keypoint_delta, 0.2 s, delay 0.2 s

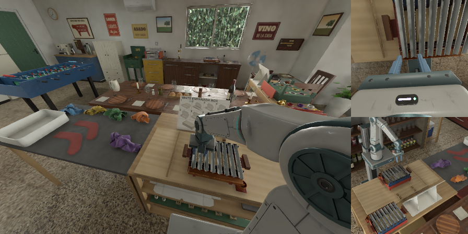R 124 504 378, 3 99 15, 98 0 -22, 42. Base. Camera 726, 0 59 81, 100 0 0

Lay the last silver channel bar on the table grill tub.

R572460542429501483556502454 B500500500
